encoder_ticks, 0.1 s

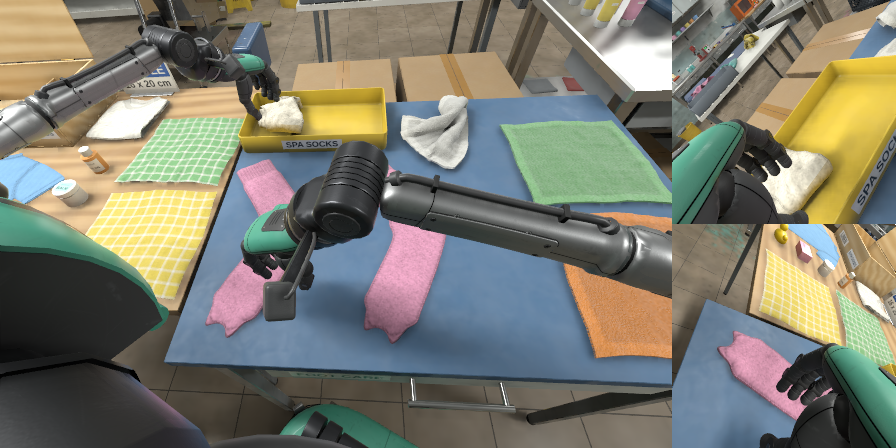R joints 81 2 -87 106 68 -61 9, 280 223 891, 0 -1 -100, -7 100 -1, 43, tips 15 18 124, 21 76 125, 4 76 125, -12 77 122, -28 79 109. L joints 42 77 -33 87 79 -42 0, 598 486 914, 19 -1 -98, -98 7 -19, 44, tips 15 -17 125, 21 -76 125, 4 -76 125, -12 -77 122, -28 -78 109. Torso joints 228. Base. Head 29 45. Camera 148 39 1271, 51 34 -79, 47 -88 -7
2973,2073,1054,3254,2823,1359,2156,43,15,18,124,21,76,125,4,76,125,-12,77,122,-28,79,109,2522,2926,1675,3036,2949,1573,2047,44,15,-17,125,21,-76,125,4,-76,125,-12,-77,122,-28,-78,109,228,0,0,2048,2373,2557

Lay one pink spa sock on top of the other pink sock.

2967,2030,1045,3229,2801,1360,2178,43,15,17,125,21,76,126,4,76,125,-12,76,122,-27,79,109,2495,2957,1691,3039,3078,1547,1899,45,15,-17,125,21,-76,126,4,-76,125,-12,-77,122,-28,-78,109,228,0,0,2048,2372,2557
